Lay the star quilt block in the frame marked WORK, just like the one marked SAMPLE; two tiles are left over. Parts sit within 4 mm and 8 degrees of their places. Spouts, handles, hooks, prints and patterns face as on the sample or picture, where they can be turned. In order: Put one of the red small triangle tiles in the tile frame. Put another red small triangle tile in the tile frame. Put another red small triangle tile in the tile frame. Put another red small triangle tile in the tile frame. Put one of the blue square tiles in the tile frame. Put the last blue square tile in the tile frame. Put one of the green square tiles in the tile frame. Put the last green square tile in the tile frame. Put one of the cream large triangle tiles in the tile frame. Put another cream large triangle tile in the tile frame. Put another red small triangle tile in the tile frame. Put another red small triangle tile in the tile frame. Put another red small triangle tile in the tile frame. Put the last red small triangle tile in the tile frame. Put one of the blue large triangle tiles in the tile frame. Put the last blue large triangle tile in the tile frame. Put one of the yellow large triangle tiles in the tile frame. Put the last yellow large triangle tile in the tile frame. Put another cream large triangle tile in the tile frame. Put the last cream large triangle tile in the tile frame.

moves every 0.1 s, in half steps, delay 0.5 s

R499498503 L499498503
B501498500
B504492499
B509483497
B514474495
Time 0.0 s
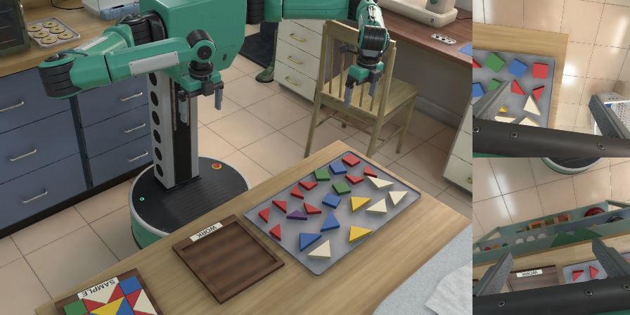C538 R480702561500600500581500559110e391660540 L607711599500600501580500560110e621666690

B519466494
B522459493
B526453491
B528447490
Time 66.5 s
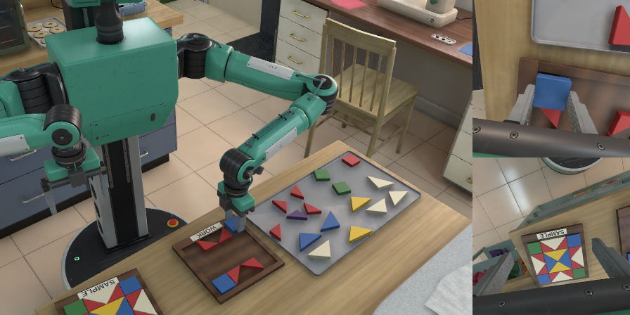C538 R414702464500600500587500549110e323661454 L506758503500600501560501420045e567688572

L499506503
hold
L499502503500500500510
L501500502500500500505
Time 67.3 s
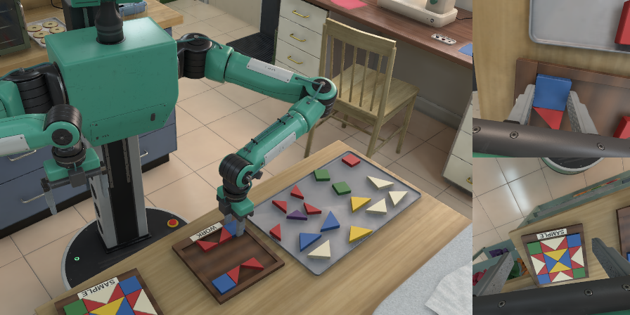C538 R414702464500600500587500549110e323661454 L505762503500600501560501420045e567690571

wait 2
L499490503
L501480502
L507468508
L516460515500504500500
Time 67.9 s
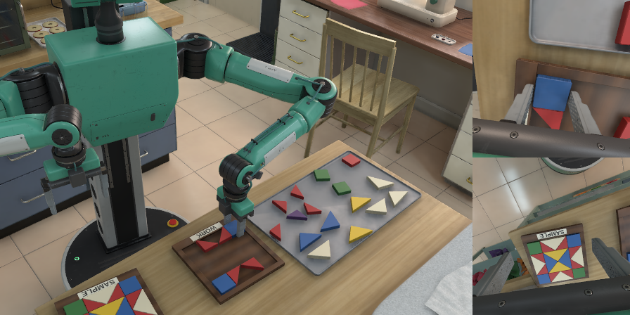C538 R414702464500600500587500549110e323661454 L505762503500600501560501420050e567690571

L530460529500508500500e517472541
L546466543500510500506
L563470556500514500500
L573476565500516500500
L579484571500518500500
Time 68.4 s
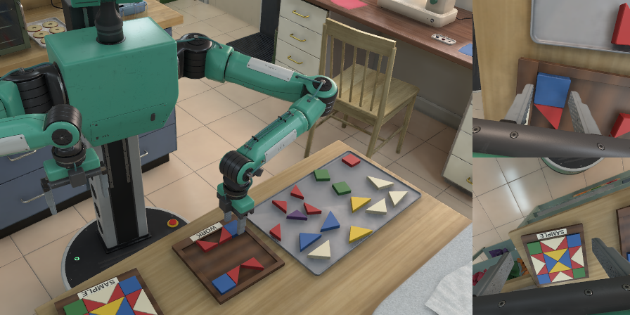C538 R414702464500600500587500549110e323661454 L506758504500600501560501420050e567689572

L579494571500518500500
L580500573500518500500e502484604
L579500571502518499500e498488603
L579498571502518499500e492492601
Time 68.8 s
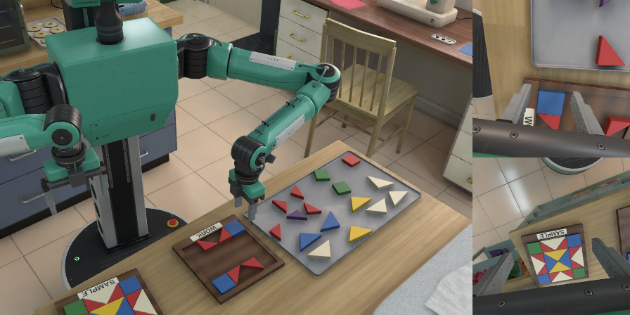C538 R414702464500600500587500549110e323661454 L515751511500600501554501416056e571683585

L579500571499516498500e487490597
L579500569499516498500
L579498569500518500500
L578502572502518499500
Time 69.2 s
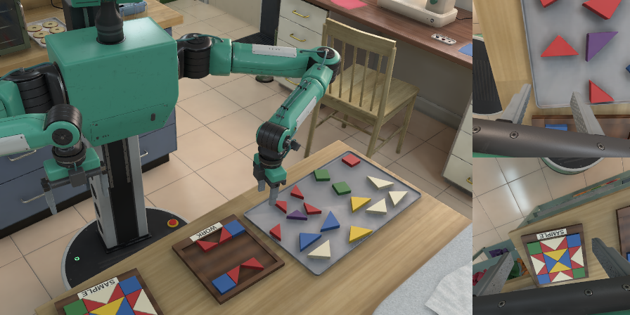C538 R414702464500600500587500549110e323661454 L532749526499600500543501410056e574681608

L578508572502518499500
L579514569500518500500
L576516568500518500500
L567518561499516498500
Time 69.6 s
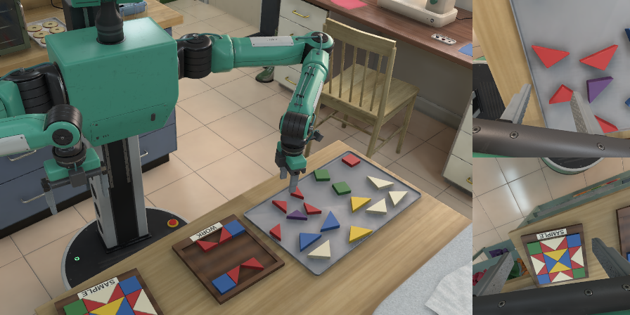C538 R414702464500600500587500549110e323661454 L549750540500600500531500405056e571679629

L554520548499512498500
L536520534499508498500
L523516521502506499500
hold
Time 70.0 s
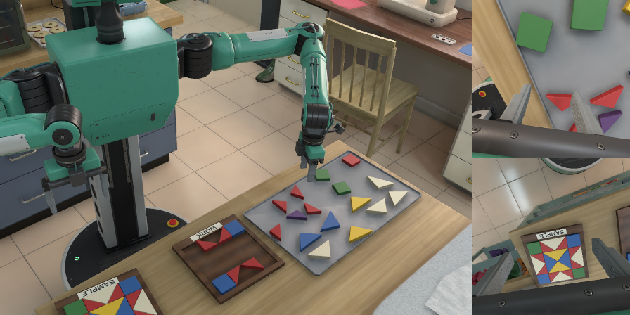C538 R414702464500600500587500549110e323661454 L565751555499600501519501402056e565678646

L501500502
L498498501
hold
hold
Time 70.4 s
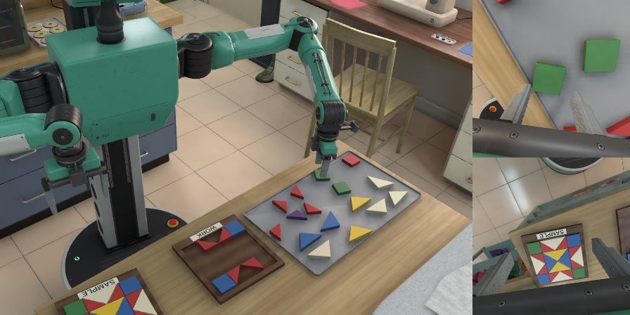C538 R414702464500600500587500549110e323661454 L577756565500600500510500400056e561677654

hold
L497498499
hold
L496496500
hold
L498498501
hold
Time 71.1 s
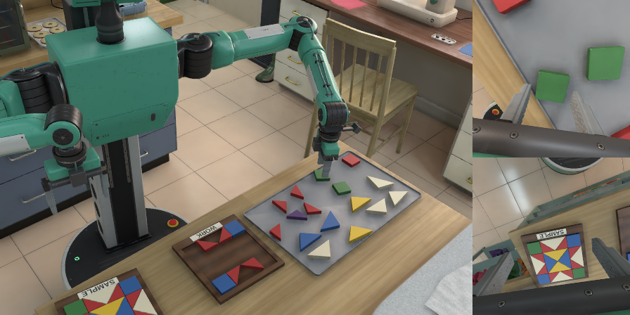C538 R414702464500600500587500549110e323661454 L579757566500600501508501400056e561677654

L498504501
L498512501
L498520501
L498522501
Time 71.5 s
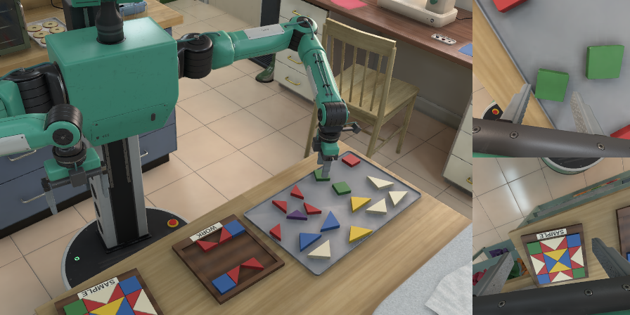C538 R414702464500600500587500549110e323661454 L578757566500600501508501400056e561677654

L496518501
hold
L498502501
L498498501
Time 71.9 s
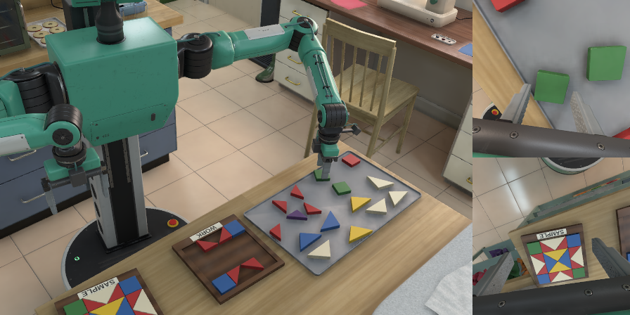C538 R414702464500600500587500549110e323661454 L578759566500600501508501400056e562677653

L498498501499498498484
hold
hold
hold
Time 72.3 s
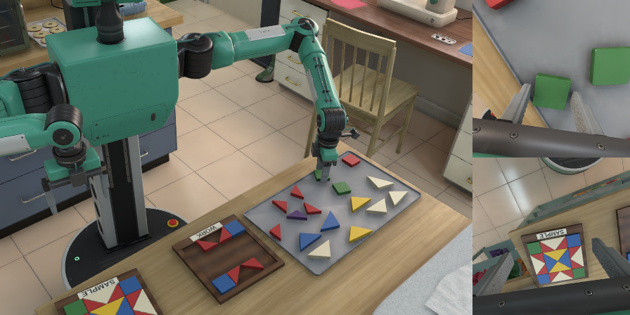C538 R414702464500600500587500549110e323661454 L578762566500600501508501400056e562678652

hold
L499498503500500500493
L499498503500500500504
hold
